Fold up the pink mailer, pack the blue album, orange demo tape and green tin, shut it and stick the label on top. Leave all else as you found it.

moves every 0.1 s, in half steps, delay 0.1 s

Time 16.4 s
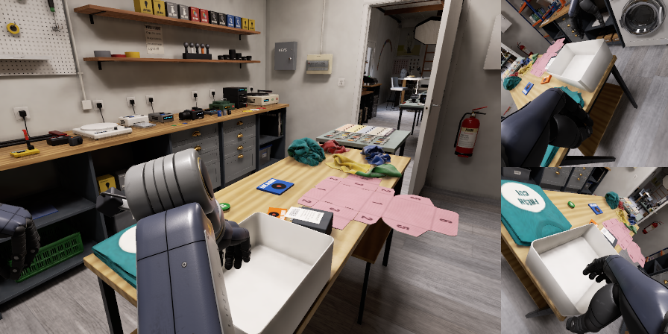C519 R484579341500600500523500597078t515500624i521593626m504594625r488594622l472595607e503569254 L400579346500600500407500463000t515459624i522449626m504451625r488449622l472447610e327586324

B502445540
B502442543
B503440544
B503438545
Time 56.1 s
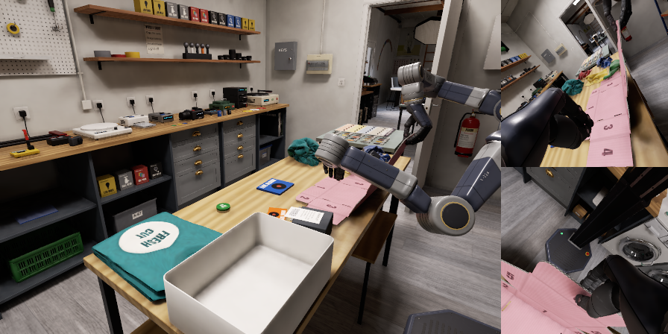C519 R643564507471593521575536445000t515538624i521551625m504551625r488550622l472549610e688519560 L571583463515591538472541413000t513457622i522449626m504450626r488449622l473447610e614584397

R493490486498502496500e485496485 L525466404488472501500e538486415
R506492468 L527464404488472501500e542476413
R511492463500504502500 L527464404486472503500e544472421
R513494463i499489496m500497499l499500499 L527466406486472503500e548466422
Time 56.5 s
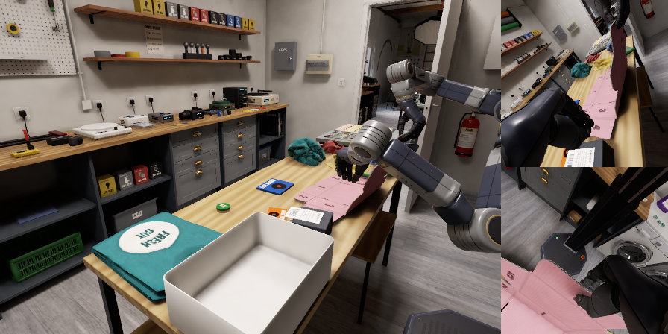C519 R640562505476595519576531443000t516538624i521551626m504551625r488549622l473548609e685517558 L575576441506595531493531405000t514457622i523450626m504450626r488449622l473447610e623582379

R517498463500506500500 L525466406486472501500e547470434
R521500462498508500500 L525466406488472501500i500499500e543476451
R523500462498508500500 L525466406488470501500m500501499e541480459
R521498464500510500500 L521472426490478501500
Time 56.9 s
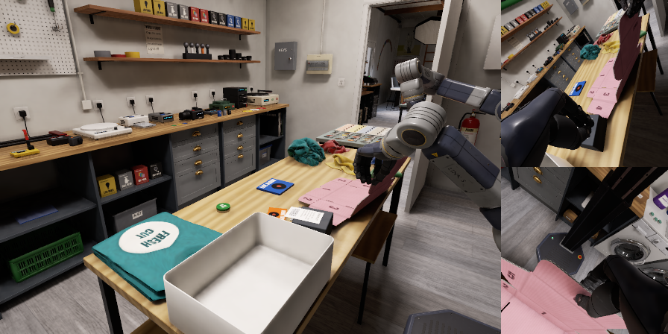C519 R643561497476595520574531440000t516538624i520551626m504551625r488549622l472549609e683516555 L579569420498598522513522403000t514457622i523450626m504450626r488449622l473447610e634576365

R518498469500512500500 L512486467494490500500
R514500473498514502500
R514500475498514502500e492506495 L500500502
R511498481500510500500
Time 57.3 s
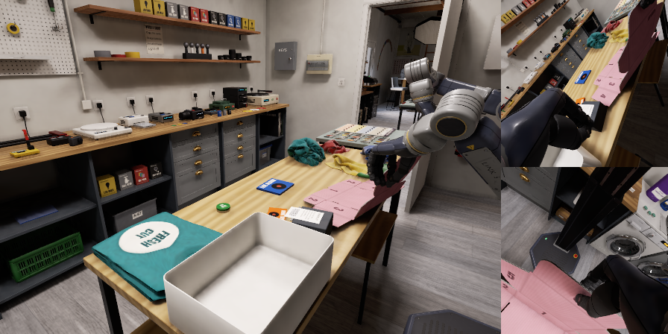C519 R646561489478595522568531434000t516538624i520551626m503551625r488549622l472549609e681515554 L582566410496598517524517404000t513458623i522451625m504450625r488449622l473447610e638574361

R507500489
R506500498498502500500 Lt500500499
hold
R502498502
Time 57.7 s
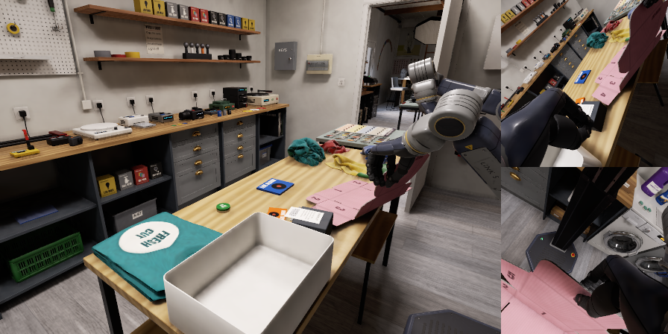C519 R647561487479595522565531430000t516538624i520551626m503551625r488549622l472549609e680516553 L581566409496598517523517404000t513458622i522451625m504450625r488449622l473447610e638574361

hold
hold
L504498502
hold
hold
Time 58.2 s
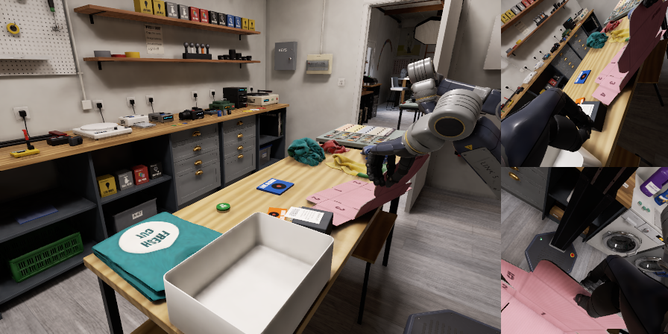C519 R647561487479595522565530430000t516538624i520551626m503551625r488549622l472549609e680516553 L582566410496599517523517404000t513458622i522451625m504450625r488449622l473447610e638574361

hold
R498500478500514502500
R489500457500530502500 Lt500500501
R475498462502536500500 Lt500501500
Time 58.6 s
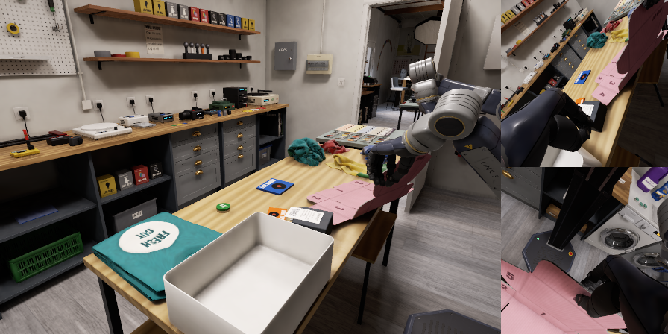C519 R646561484481595524560531426000t516538624i520551626m503551625r488549622l472549609e679516552 L582566410496599517523517404000t513458622i522451625m504450625r488449622l473447610e638574361

R464498477500534500500e486490479 Lt501500500
R459498487498534502500e491490483 L502498502t500500499
R457498493500534502500e491494485
R458498495500534500500e489496483
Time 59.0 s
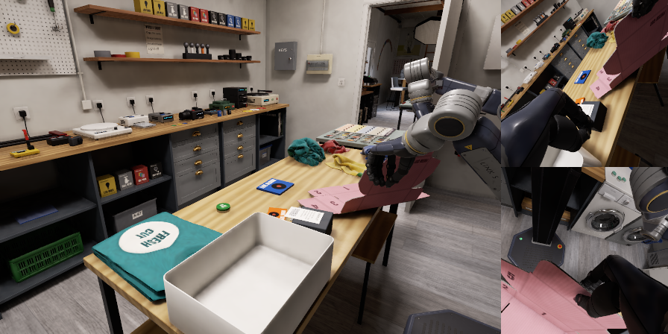C519 R638561479488595528538531413000t516538624i520551626m503551625r488549622l472549609e676514547 L581566410496599517523517404000t513459622i522451625m504450625r488449622l473447610e638574361

R457500493500534500500e491496485
R460500495500534502500e491496485
R458498499500534502500e493496486 Lt500499501
R458498503498534502500e493496488
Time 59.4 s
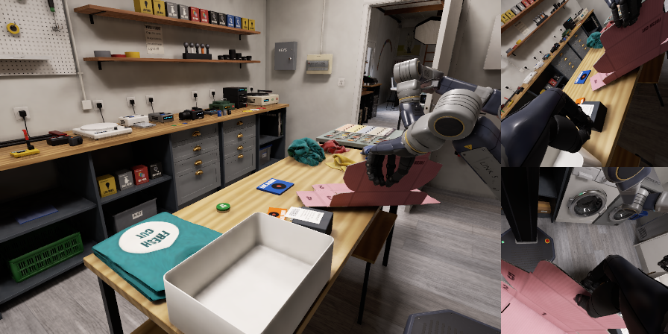C519 R628561478496595531514531406000t516538624i520551626m503551625r488549622l472549609e674513544 L581566410496598517523517404000t513459621i522452625m504450625r488449622l473447610e638574361

R456498505500534502500
R454498505500534502500 Lt501499500
R450498504500534502500
R446498508500534500500
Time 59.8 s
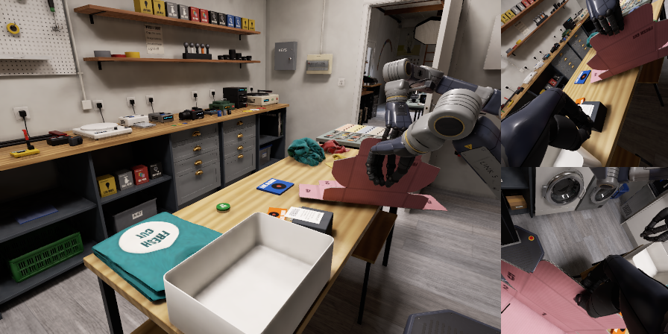C519 R618561479504595531489531405000t516538624i520551626m503551625r488549622l472549609e672512541 L582566410496599517523517404000t513459622i522451625m504450625r488449622l473447610e638574361

R447498510500534500500e486498475
R447500514500534502500e488496475
R447498516500534502500e486502473
R443498516500534502500e482506467
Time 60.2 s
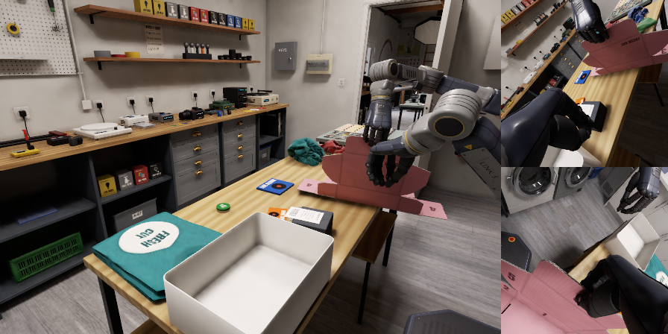C519 R605561482512595529465531411000t516538624i520551626m503551625r488549621l472549609e669512536 L582566410496599517523517404000t513459622i522451625m504450625r488449622l473447610e638574361

R439498518500534502500t501519492i500488495l501500500e477508462
R439498522500534502500e479508459
R442500524500534502500e479510455
R441498522500532502500t500520492i498490496r500497498e478512443
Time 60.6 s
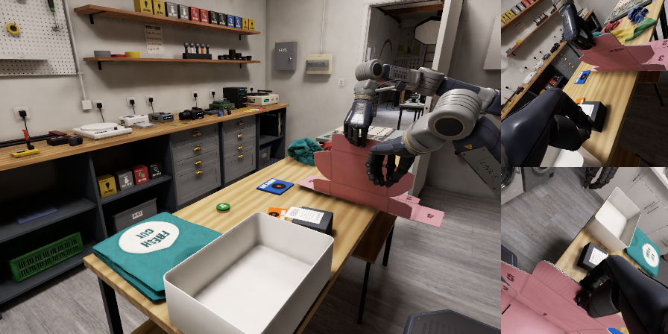C519 R592561486519595524443531424000t516538624i522551626m504551625r488549621l473549609e665514528 L581566410496599517523517404000t513459622i522451625m504450625r488449622l473447610e638574361

R441498522500528500500
R461498515500520500500
R486498507
R502498504502502502500i499488495m501498500r501498499
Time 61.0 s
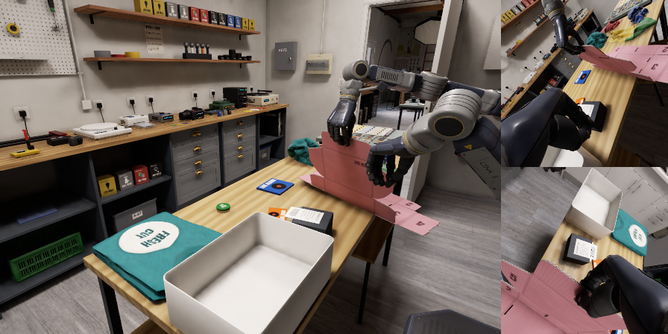C519 R581561490523595520431531435000t516538624i521551626m504551625r487549621l473549609e660517515 L581566410496598517523517404000t513459622i522451625m504450625r488449622l473447610e638574361

hold
hold
R504498500
hold
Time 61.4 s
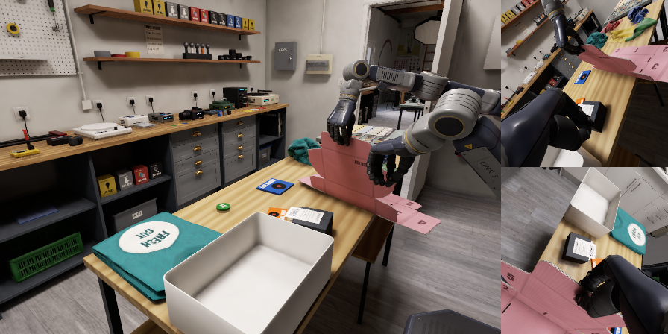C519 R581561490523595521430531435000t516538624i523551626m504551626r488549621l473549609e660517515 L582566410496599517523517404000t513459622i522451625m504450625r488449622l473447610e638574361

hold
hold
B500499501
B501498502
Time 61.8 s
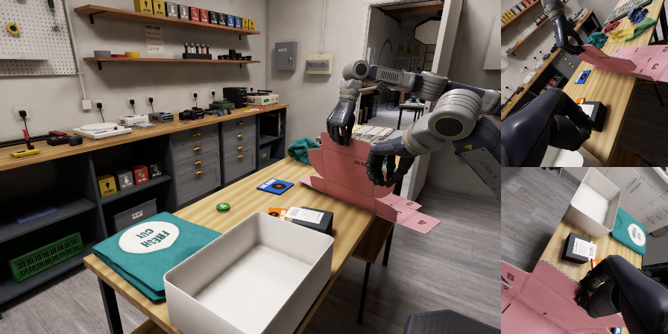C519 R581561490523595521430531435000t516538624i523551626m504551626r488550621l473549609e660517514 L582566410496598517523517404000t513459622i522451625m504450625r488449622l473447610e638574361

R506498502500502500500 B502497504
R506498504 B502497505
R506500504500502500500 B502496507
R506498504500504500500m500498498r500498499l502500500 B502494508
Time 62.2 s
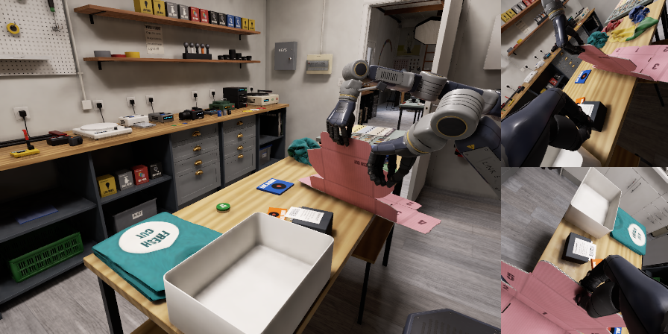C519 R581561490523595521431531435000t516538624i523551626m504551626r488550621l473549609e659517515 L582566410496599517525517405000t513459622i522451625m504450625r488449622l473447610e639574361

R508498503 B503493509
R508498505500504502500 B503493509
R508498505500506502500 B504492511
R506498506500506500500 B504491512
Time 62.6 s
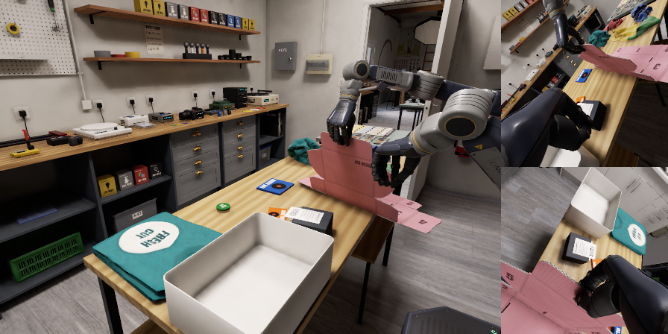C519 R581561490522595521430531435000t516538624i523551626m504551625r487550621l474550609e659516519 L584566409495598517527517405000t513459622i522451625m504450625r488449622l473447610e642574362

R506498504500504500500 B504491514
R506498506500506500500t501520492l499500500 B505490514
R508498505500506500500 B505489515
R509498507500506500500 B505488516
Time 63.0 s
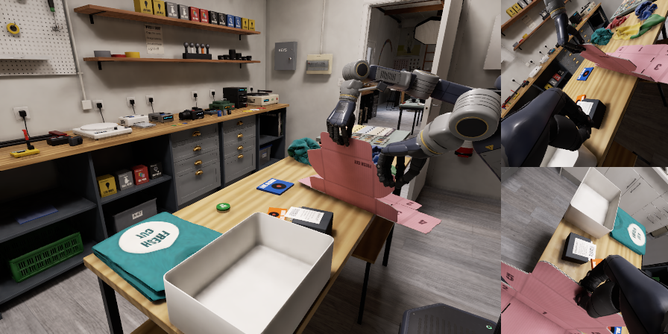C519 R581561490523595521430531435000t516538624i523551626m504551625r487550621l474550609e658516524 L587566408495598517531517407000t513459622i522451625m504450625r488449622l473447610e646574364

R509498507500506500500 B506488517
R509498507500508500500 B506488518
R507500508500508500500 B506487519
R508498505500508500500 B506486519
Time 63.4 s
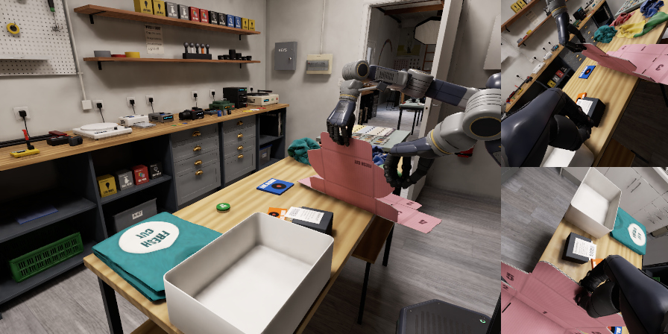C519 R581561490523595521430531435000t516538624i523551626m504551625r487550621l473550609e655515529 L590566407494599516536517408000t513459622i522451625m504450625r488449622l473447610e652574366

R511496507500508502500 B507486520
R509498511500508502500 B507486520
R507500510500508500500 B507485521
R507500508500508500500i497488494m500498499r501497499 B507485521
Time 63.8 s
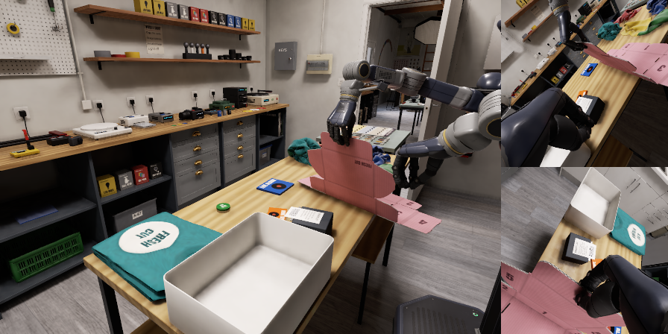C519 R581561490522595521430531435000t516538624i523551626m504551625r487550621l473550609e653514536 L595566406493598516542517411000t513459622i522451625m504450625r488449622l473447610e658574369

R509498507500508500500 B507485521
R509498509500508500500 B507485521
R509498509500510500500 B507484522
R509498509500510500500 B507484522
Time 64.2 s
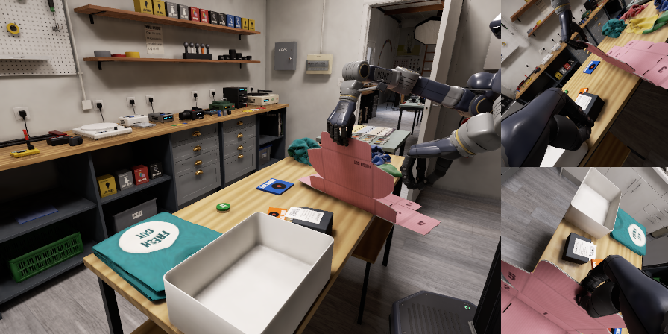C519 R581561490523595521430531435000t515538624i520551625m504551625r488550621l473550609e649513542 L599566406492598515548517414000t513459622i522451625m504450625r488449622l473447610e665574373

R509498509500508500500 B507485522
R509498507500508500500 B508485521
R508498505500508500500e504490506 B508485521
R507498510500510500500 B507485521
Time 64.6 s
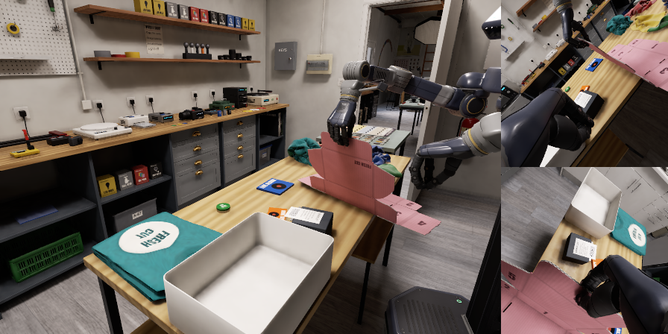C519 R581561489523595521431531435000t515539624i520551625m504551625r488550622l473550609e645512547 L604566405491598515553517417000t513459622i522451625m504450625r488449622l473447610e672574377

R507498512500510500500 B506486521
R509496507500508500500 B506486520
R509498507500508500500 B507486519
R507498510500508500500 B507486519
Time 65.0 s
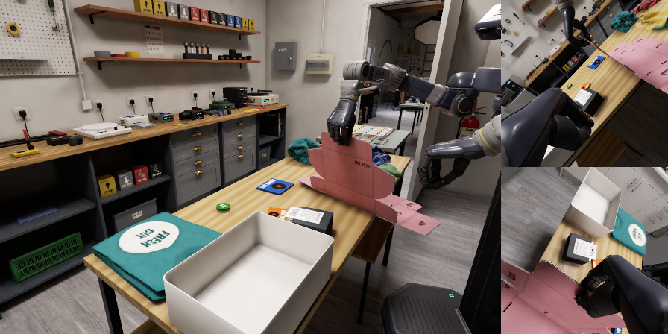C519 R581561489523595521430531435000t515539624i520551625m504551625r488550622l473550609e641510552 L608566405490598514558517421000t513459622i522451625m504450625r488449622l473447610e678574381

R505500510500506500500t501519492i500488495m500497499 B506487518
R507498508500506500500 B506487517
R508498505500506500500 Li500499500 B506488517
R507498508500506500500 Lt501499500 B505489516
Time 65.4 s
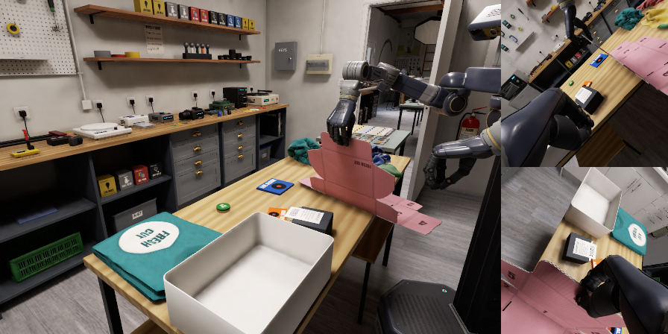C519 R581561490523595521431531435000t516539624i521551625m504551625r488550622l473550609e637509556 L611566406489598513563517424000t513458622i522451625m504450625r488449622l473447610e683574385

R507498508500506500500 B504490515
R506498506500506500500 B504490514
R506498506500506500500 B505490513
R505498508500506500500 B504491512
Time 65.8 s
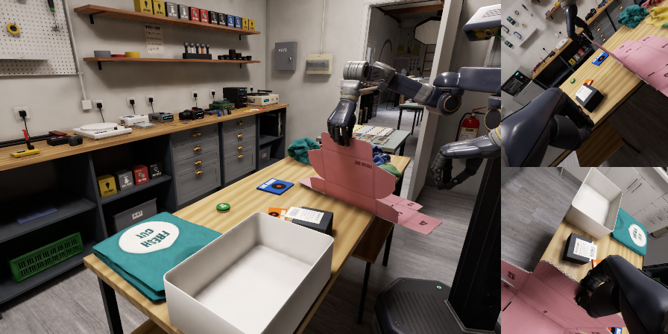C519 R581561489523595521431531435000t516539624i521551625m504551625r488550622l473550609e633508559 L615566406489598513566517427000t513459623i522452625m504450625r488449622l473447610e687574389

R505498508500504500500 B504493511
R504498506500504500500 B503494510
R506498502 B503494508
R504498504500502500500 B502494507
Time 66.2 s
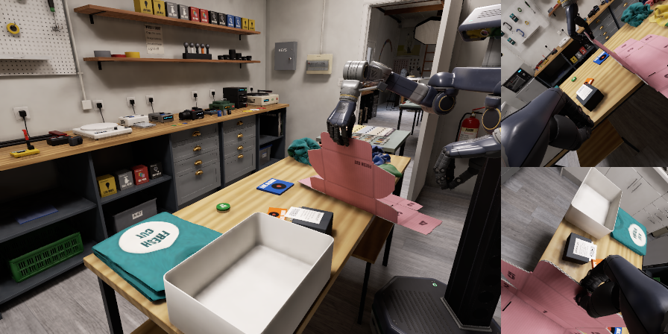C519 R581561489523595521431531435000t516539624i521552625m504551625r488550622l473550609e631508561 L617566406488599513568517429000t513459623i522452625m504450625r488449622l473447610e690574392

R504498506500504500500 B502496506
L502498504i500498501 B501497505
B501498503
hold
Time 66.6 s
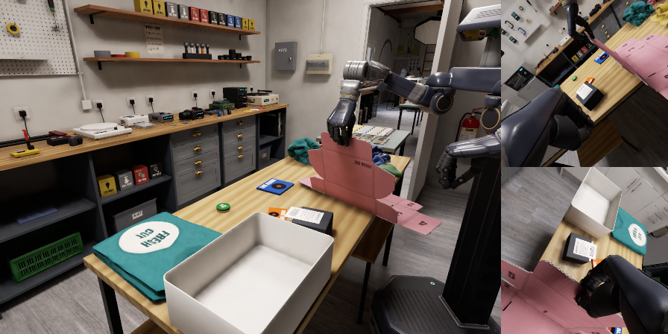C519 R581561489523595521431531435000t516539624i521552625m504551625r488550622l473550609e629507562 L618566406488599512570517430000t513458623i522451625m504450625r488449622l473447610e691574393

hold
hold
hold
R479498514500514500500
R456498525500528500500
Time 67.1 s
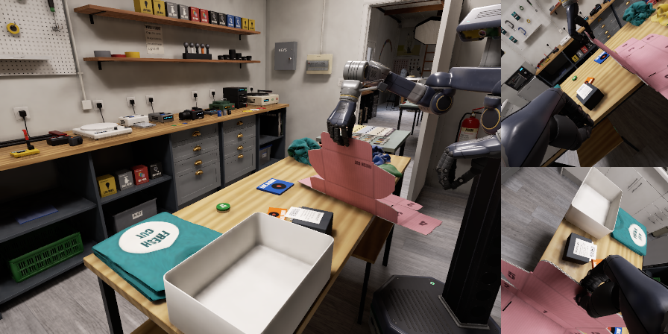C519 R581561489523595521431531435000t516539624i521552625m504551625r488550622l473550609e629508562 L618566406488598512570517430000t513458622i522450626m504450625r488449622l473447610e691574394

R448498530500532500500
R450498532500532500500
R455498537500532500500
R457498543500532502500e500502494
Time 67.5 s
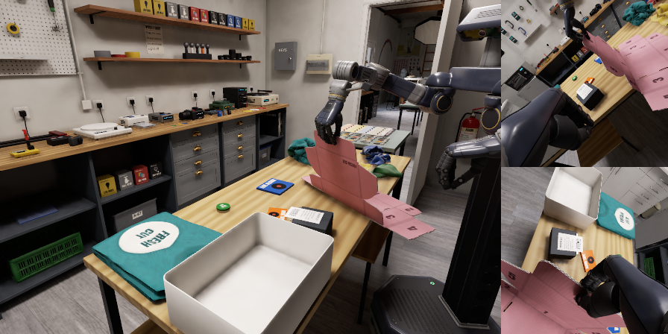C519 R570561495528595516418532452000t516539624i521551625m504551625r488550622l473550609e628510560 L618566406488599512570517430000t513458622i522450626m504450625r488449622l473447610e691574394

R457498547500532502500e500502494 Lt501499500i500501500
R457496549500532500500e499506492
R464500553500532500500
R470498554500532502500
